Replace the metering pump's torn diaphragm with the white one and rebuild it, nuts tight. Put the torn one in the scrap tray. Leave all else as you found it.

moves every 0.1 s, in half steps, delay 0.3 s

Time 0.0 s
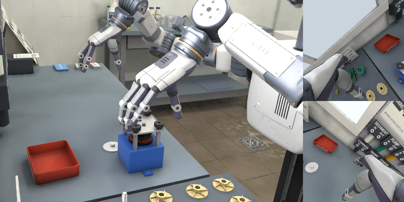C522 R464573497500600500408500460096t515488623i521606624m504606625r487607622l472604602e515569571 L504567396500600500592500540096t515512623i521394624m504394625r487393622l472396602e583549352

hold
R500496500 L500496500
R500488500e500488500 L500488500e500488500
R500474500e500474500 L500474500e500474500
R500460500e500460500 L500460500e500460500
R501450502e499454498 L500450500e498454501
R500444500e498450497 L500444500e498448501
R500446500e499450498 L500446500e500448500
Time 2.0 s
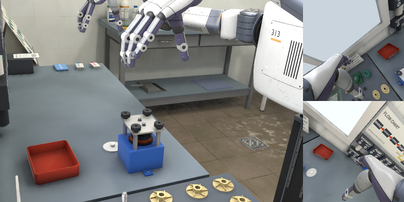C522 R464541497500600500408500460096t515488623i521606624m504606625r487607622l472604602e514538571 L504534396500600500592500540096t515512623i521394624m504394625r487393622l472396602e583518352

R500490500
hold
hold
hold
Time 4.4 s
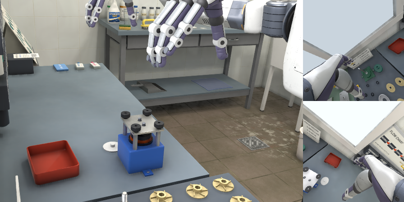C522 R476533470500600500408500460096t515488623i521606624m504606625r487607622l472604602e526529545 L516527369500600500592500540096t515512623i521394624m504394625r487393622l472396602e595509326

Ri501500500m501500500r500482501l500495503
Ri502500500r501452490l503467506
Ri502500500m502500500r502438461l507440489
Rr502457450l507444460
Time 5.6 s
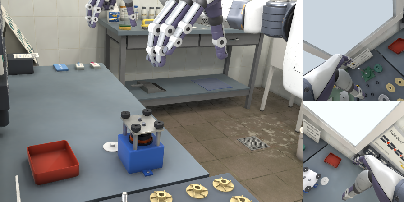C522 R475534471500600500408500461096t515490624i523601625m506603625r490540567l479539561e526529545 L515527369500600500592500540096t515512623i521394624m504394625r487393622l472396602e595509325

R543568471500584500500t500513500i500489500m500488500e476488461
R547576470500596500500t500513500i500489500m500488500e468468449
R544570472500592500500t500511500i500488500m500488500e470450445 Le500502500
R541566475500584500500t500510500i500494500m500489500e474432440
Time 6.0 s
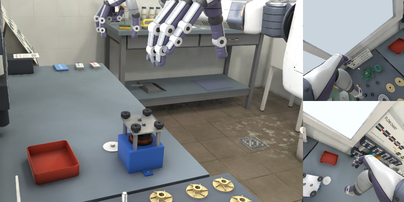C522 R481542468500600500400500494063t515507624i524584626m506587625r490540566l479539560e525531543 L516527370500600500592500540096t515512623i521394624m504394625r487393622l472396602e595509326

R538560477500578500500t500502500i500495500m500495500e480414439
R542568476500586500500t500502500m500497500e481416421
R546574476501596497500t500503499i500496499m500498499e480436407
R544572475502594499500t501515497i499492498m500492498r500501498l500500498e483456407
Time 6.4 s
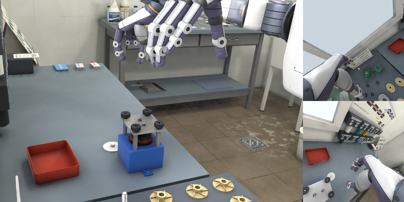C522 R489556462500600500415500553037t515521624i524572626m506572625r490540566l478539560e519522533 L515527369500600500592500540096t515512623i521394624m504394625r487393622l472396602e595509326

R538562477500580500500t500505499i500497499m500497499r500501500l500500499e490468422
R528546484500558500500t500498501i500503501m500502501r500500501l501500500e496476445
R519528492500536500500e500482464
R509512499499516498500e501490487
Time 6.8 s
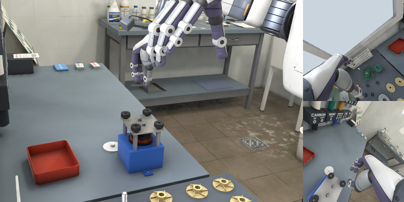C522 R498570457500600500462499593023t516529623i523566624m506567624r490540565l478539559e515508516 L515527369500600500592500540096t515512623i521394624m504394625r487393622l472396602e595509326

Ri500501500
hold
R499500498500500500500
hold
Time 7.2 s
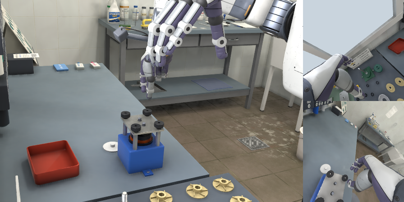C522 R502576456500600500484500599031t515524624i524570626m506570625r490540566l479539559e515504507 L516527369500600500592500540096t515512623i521394624m504394625r487393622l472396602e595509326

hold
R497500499500512500500e502492492
R494502499500532500500
R489502495500560500500
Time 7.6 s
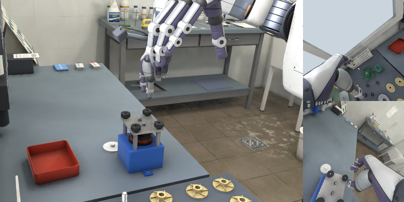C522 R502576456500600500484500599032t515524624i524570625m506570625r490540566l479539559e515504507 L515527369500600500592500540096t515512623i521394624m504394625r487393622l472396602e595509326

R484504494500586500500
R481504493500602500500e494518485
R481506493500606500500
R481504493500606500500
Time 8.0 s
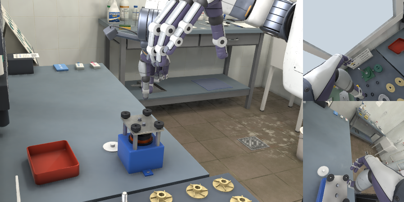C522 R500576455500600500513500599032t515524624i524570625m506570625r490540566l479539559e515505505 L516527369500600500592500540096t515512623i521394624m504394625r487393622l472396602e595509326

R482506495500606500500
R482506495500606500500
R481506493498606501500
R479504495498608501500e506504552
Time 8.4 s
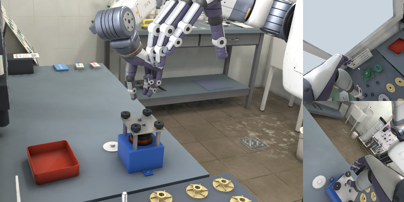C522 R496577454500600500577500564032t515524624i524570625m506570625r490540566l479539559e514509503 L515527369500600500592500540096t515512623i521394624m504394625r487393622l472396602e595509326

R481502493500608500500
R481504493500610500500
R484506494498608501500
R482510495498604501500
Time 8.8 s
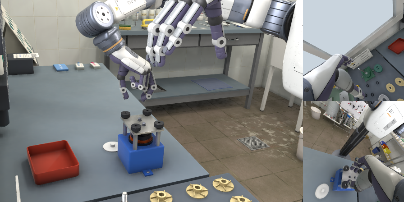C522 R492578452500600500600500494032t515524624i524570625m506570625r490540566l479539559e514512511 L515527369500600500592500540096t515512623i521394624m504394625r487393622l472396602e595509326

R484514494498594501500
R487520495500568500500
R492524496498534501500
R495520496499508503500
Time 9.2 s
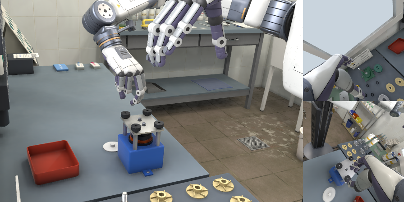C522 R489579451501600500570500428032t515524624i524570625m506570625r490540566l479539559e517513525 L515527370500600500592500540096t515512623i521394624m504394625r487393622l472396602e595509325

R499512498
hold
R501500502500500500500
hold
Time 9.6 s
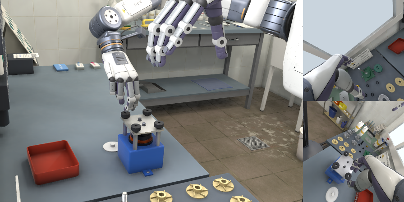C522 R487583450500600500552500414032t515524624i524570625m506570625r490540566l479539559e519514531 L515527369500600500592500540096t515512623i521394624m504394625r487393622l472396602e595509326

R500502500
R500510500
R500520500
R500526500
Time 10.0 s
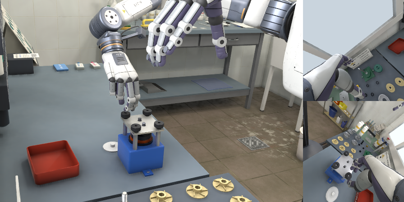C522 R487583450500600500552500414032t515524624i524570625m506570625r490540566l479539559e519514531 L516527370500600500592500540096t515512623i521394624m504394625r487393622l472396602e595509326

R500528500
R500524500e497506495
R500518500e498498494
Re499496496
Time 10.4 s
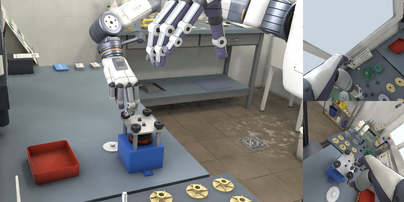C522 R487587450500600500552500414032t515524624i524570625m506570625r490540566l479539559e519515530 L515527369500600500592500540096t515512623i521394624m504394625r487393622l472396602e595509326

hold
hold
hold
R500502500
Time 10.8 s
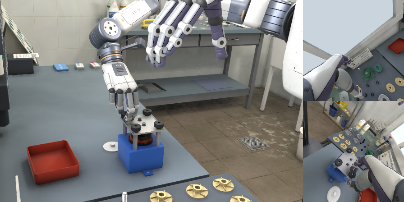C522 R487591450500600500552500414032t515524624i524570625m506570625r490540566l479539559e518516529 L515527369500600500592500540096t515512623i521394624m504394625r487393622l472396602e595510326

R500504500
hold
R500504500
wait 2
R500500500t500505500i500490500m500490500
R500498500
R500498500500498500500t500505500i500494500m500495500
R498498501500496500500t500505500i500500499m500501499
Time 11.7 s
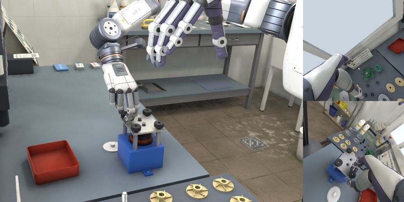C522 R487591450500600500552500414031t515524624i524570625m506570625r490540566l479539559e518516529 L516527369500600500592500540096t515512623i521394624m504394625r487393622l472396602e595510326

R498498504500496500500
R498498501500494500500t500509497i499492498m500492497r500500499l500500499
R500500500500480500500t501518493i498485496m500485495r500500497l500500498
R499500498500460500500t503526489i497481494m499481493l500500497
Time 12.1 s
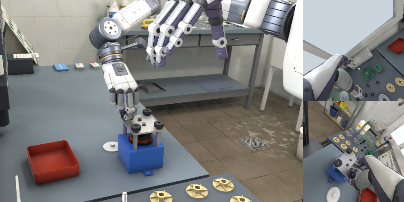C522 R487590450500600500553500415021t516529625i524564626m506564626r490540566l479539559e518516529 L516527369500600500592500540096t515512623i521394624m504394625r487393622l472396602e595510326

R498500501500428500500m499484493r500500497
R498500501501398502500r500500497l501501497
R498500501501382502500r500500497
R498500501502380499500r500500497l501501498
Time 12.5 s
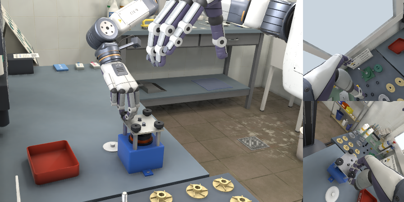C522 R487590450500600500564500423016t516531624i524562625m506562625r490540564l479539557e517517526 L516527369500600500592500540096t515512623i521394624m504394625r487393622l472396602e595510326

R498500501502380499500t501526489r500501497l500500498e490496400
R498500501503380501500t501522491i497485495m500487494l500500498
R498498501501380502500t500519493i498488496m500489495r500501497l500500498
R498498501501380502500l500501498
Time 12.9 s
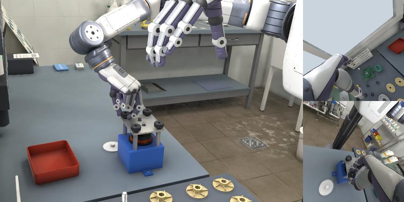C522 R487590450500600499599500488016t516532624i524562625m505562625r490540560l479540554e512520507 L515527369500600500592500540096t515512623i521394624m504394625r487393622l472396602e595510326

R497498499500380500500t501522492i498487496m500488495r500501498
R497498499500380500500t501520493i498488496m500489495l500501499
R499500498501382502500t502522492i497487496m500488495r499502499e506462501
R500500500501382502500t503525490i497486495m500486494l500501500
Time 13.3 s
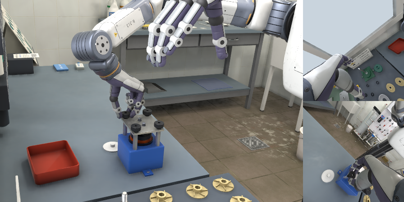C522 R487590450500600500576500565016t515531624i524561625m505562625r490541557l479540552e512517494 L516527369500600500592500540096t515512623i521394624m504394625r487393622l472396602e595509326

R500498500500380500500t503527489i497485494
R500498500500380500500
R500500500500380500500
R502500499500382500500
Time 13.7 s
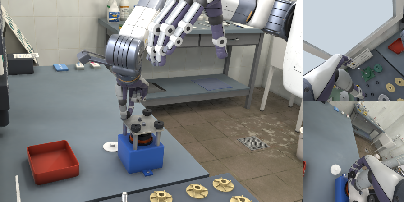C522 R487590450499600500503500600016t515531624i524561626m505562625r490543556l478542551e513510494 L516527369500600500592500540096t515512623i521394624m504394625r487393622l472396602e595509325

R502498499500380500500e514494595
R503500501499380498500e517518614
R501500502499380498500e525528626
R503500501500382500500e531538621
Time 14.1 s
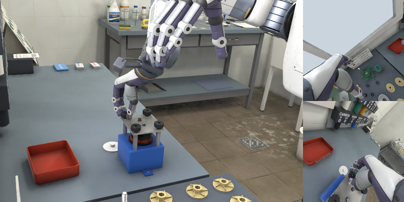C522 R487590450500600500428500569015t515531624i524561625m505561625r490543556l478542551e515505505 L516527369500600500592500540096t515512623i521394624m504394625r487393622l472396602e595509325

R503498501498384501500
R501498502498390501500
R501498502498424501500t502526490
hold
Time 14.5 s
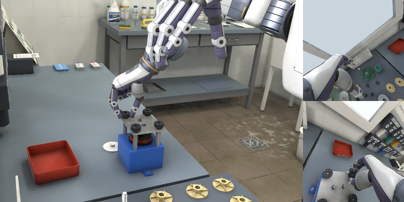C522 R487590450500600500400500493015t516531624i524561625m505561625r490543556l478542551e519509528 L515527370500600500592500540096t515512623i521394624m504394625r487393622l472396602e595509326

R500498500499494498500
hold
hold
Rt500516495i498491497m500492497e499510503
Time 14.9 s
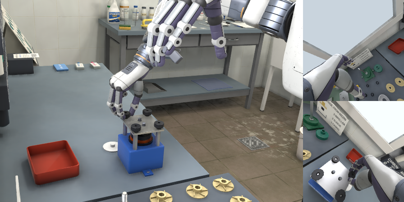C522 R488590450499600500418499443016t516531624i524561625m505562625r490543556l478542551e525511540 L515527370500600500592500540096t515512623i521394624m504394625r487393622l472396602e595509325

R501500502500508500500t500503499i500498499m500499499
R499500503500524500500t500498500i500502500m500502500e494522495
R500500500502544499500t500496500i500504500m500503500
R500500500502574499500t500494500i499506500m500506500r500499501l500499501
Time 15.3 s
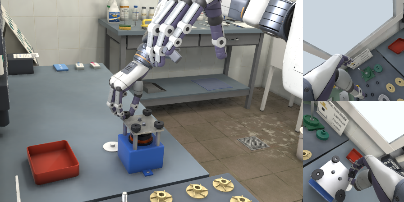C522 R487590450500600499418499443016t516531624i524561625m505562625r490543556l478542551e525512541 L515527369500600500592500540096t515512623i521394624m504394625r487393622l472396602e595509326

R500500500500600500500i499506499m500506499r500499502l500500503
R499500498500616500500t500498501i499503500m501503500r500498506l500499504e459496400
R499500496500620500500t499500500r500499504l501498506
R499500496503620501500r501497504e467496384
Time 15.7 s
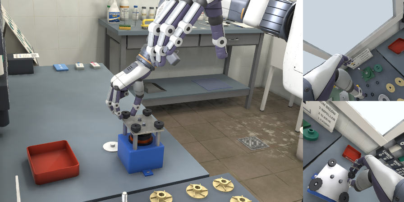C522 R488590450500600500405500469025t516527624i524566626m505566626r490543556l478542551e522515537 L516527370500600500592500540096t515512623i521394624m504394625r487393622l472396602e595509326

R499500498502620499500r501498503l501500502
R500500500502620499500r500499503l500500502e484506405
R501502502502620499500e491494409
R500500500502622499500e499478416
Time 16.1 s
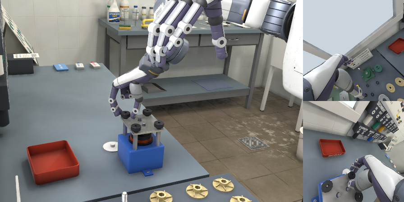C522 R487590450500600499412500548030t515525624i524569625m506569626r490540562l478540557e515515517 L515527369500600500592500540096t515512623i521394624m504394625r487393622l472396602e595509326

R497498499500620500500r500501501l501499501e499492435
R496498498500618500500r500501501
R498500501500618500500r500501501e495542486
R499502503500620500500
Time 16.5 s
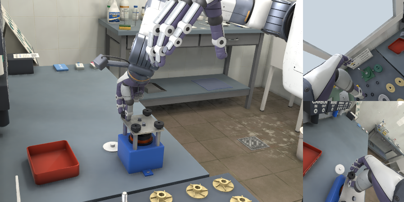C522 R487590450500600500478500598030t515525624i523569626m506569626r490539565l478540559e512514499 L515527370500600500592500540096t515512623i521394624m504394625r487393622l472396602e595509326

R499502503500618500500
R499500503500620500500
R499500503500618500500
R499500503500618500500
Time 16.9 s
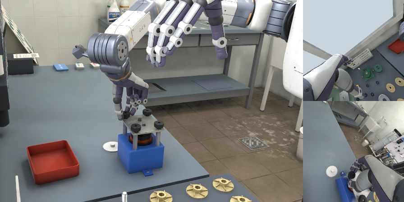C522 R487590450500600500557500582030t515525624i523569626m506569626r490540566l479539560e512520494 L515527369500600500592500540096t515512623i521394624m504394625r487393622l472396602e595509326

R499500503498618501500e506504583
R499500503498618501500
R501500502498618501500
R503500501498620501500e529490611
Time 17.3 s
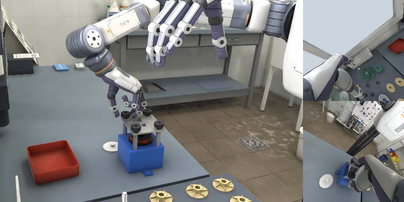C522 R487590450500600501599500513030t515525624i523569626m506569626r490540566l479539560e512524503 L516527369500600500592500540096t515512623i521394624m504394625r487393622l472396602e595509326

R501498502498620501500
R501500502498620501500
R503500501498610501500
R504498499497574502500
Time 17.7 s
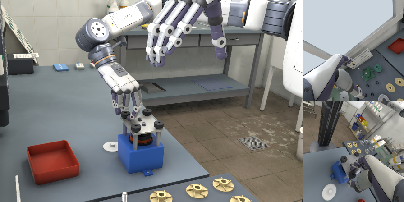C522 R487590450500600501576500436030t515525624i523569626m506569626r490540566l479539560e515523523 L515527370500600500592500540096t515512623i521394624m504394625r487393622l472396602e595509325

hold
hold
hold
R500502500
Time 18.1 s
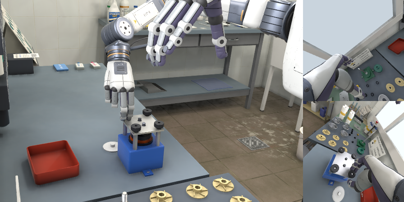C522 R487590451501600500514500401030t515525624i523569626m506569626r490540566l479539560e523519539 L516527370500600500592500540096t515512623i521394624m504394625r487393622l472396602e595509326

hold
hold
hold
R500502500502500499500
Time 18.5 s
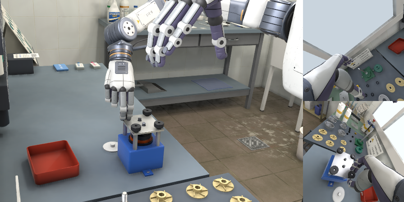C522 R487590450500600500512500401030t515525624i523569626m506569626r490540566l479539560e523519540 L515527369500600500592500540096t515512623i521394624m504394625r487393622l472396602e595509326

hold
hold
hold
R501500502t500509501i500495500m500494500
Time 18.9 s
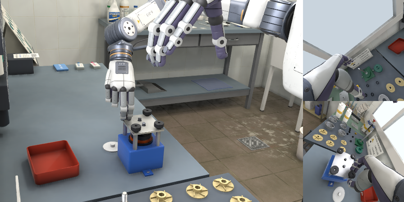C522 R487590450500600500512500401030t515525624i523569626m506569626r490540566l479539560e523519540 L515527369500600500592500540096t515512623i521394624m504394625r487393622l472396602e595509326

R501500502500498500500
R498500501500496500500t500505500i500494500m500494500
R498500501500492500500t500501499i500499500m500498499
R500500500500478500500t501509497i499495498m500494497r500500499l500500499
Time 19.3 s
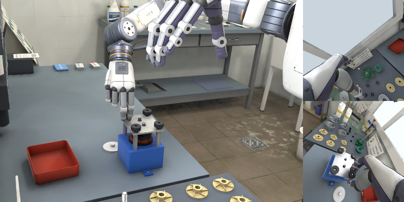C522 R487590450500600500512500401023t515529625i524567626m506566626r490540566l479539560e523519540 L516527369500600500592500540096t515512623i521394624m504394625r487393622l472396602e595509326

R501500502500460500500t502518494i499491497m499491496r500500497l500500497
R498500501500428500500t502523492i499488496m499487495l501500497
R498500501500400500500t501519494i499490497m500489496r500500497e462512419
R500500500500382500500t501515495i498491497m500490496r500500497l501501497
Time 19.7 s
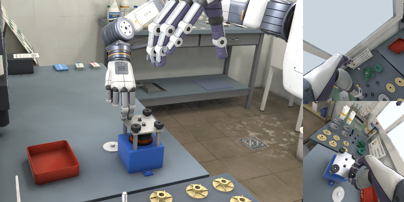C522 R487590450500600500523500403018t515532624i523565625m506565626r490540565l479539559e522520539 L516527369500600500592500540096t515512623i521394624m504394625r487393622l472396602e595509326

R500500500500380500500t501514496i498492498
R500500500502380499500m500491497r500500497l500500498
R500500500502380499500t501516495m500491497r500501497l500500498
R501500502502380499500t501515495l500500498
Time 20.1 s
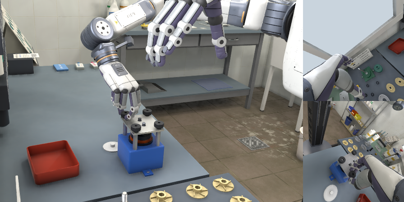C522 R487590450500600500580500440017t515533624i524564625m506564626r490540561l479540555e516523525 L515527369500600500592500540096t515512623i521394624m504394625r487393622l472396602e595509326

R501500502500378500500r500501498l500501498
R500498500501380502500t502518494i499492497m500491496e499468431
R501498502501380502500t501516495i499493498m500492497r499501498l500501499
R501498502503380501500l500501499e505460468
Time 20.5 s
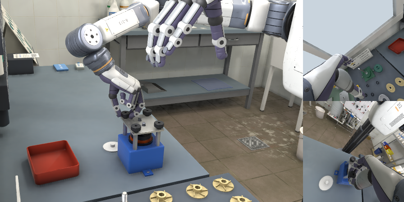C522 R487590450500600500598500519017t515532624i523563625m506564626r490541558l479540553e512524504 L515527369500600500592500540096t515512623i521394624m504394625r487393622l472396602e595509326

R501500502502382499500t502518494r500501499
R501500502502382499500t502520493i499492498m500491496r500502499l500501499
R501498502500382500500t502522492i499491497m500490496e505460518
R501498502500380500500t502524492
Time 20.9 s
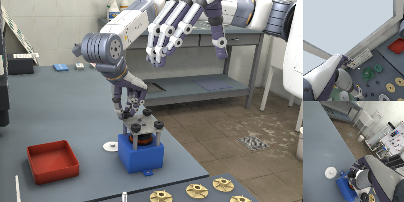C522 R487590450499600500551500586017t515531624i523563625m506563625r490542556l478541551e512518494 L515527369500600500592500540096t515512623i521394624m504394625r487393622l472396602e595509326

R501500502500380500500
R502500503500380500500t502523492e507478568
R501500504499382498500
R501500504499382498500
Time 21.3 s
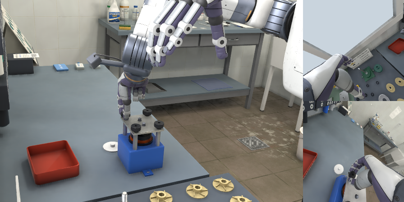C522 R487590449499600500471500596017t515532624i524563625m506563625r490543555l478542551e513511497 L516527369500600500592500540096t515512623i521394624m504394625r487393622l472396602e595509326

R499500503499380498500
R499500503498380501500
R502500503497380499500e536532628
R501500504497386499500
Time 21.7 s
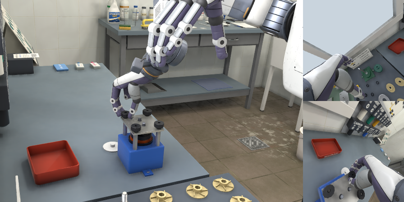C522 R488590450500600500410500543016t515532625i524563625m506563625r490543555l478542551e515507511 L516527369500600500592500540096t515512623i521394624m504394625r487393622l472396602e595509325

R499500503497392499500
R498498501498426501500i498489497
R498498501497466499500
hold
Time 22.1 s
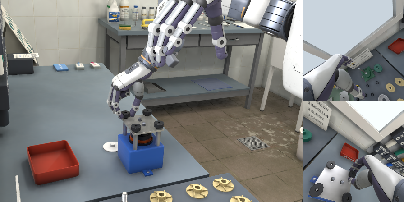C522 R488590450500600501407500464016t516533624i524564625m506564626r490543555l478542551e521510534 L515527370500600500592500540096t515512623i521394624m504394625r487393622l472396602e595509325

R498498501497500499500t500520493
Rt499515495i499492498m500492497
Rt499516494i498492497
Rt499510497i499495498m500495498
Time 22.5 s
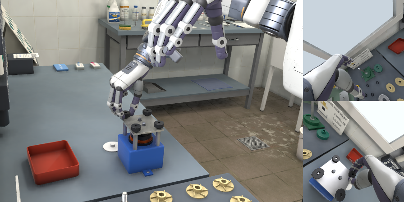C522 R488590450500600500418500443016t516533624i524564625m506564626r490543555l478542551e525511540 L515527369500600500592500540096t515512623i521394624m504394625r487393622l472396602e595509325

R498500501500504500500t500502500i500499500m500499500
R498500501500512500500t500499500i500502500m500502500e496518498
R498500501500528500500t500497500i500504500m500504500
R500500500499552498500t500494500i500506500m500506500r500499501l500499501
R501500497499582498500t499493500i500505500m500503500r500499502
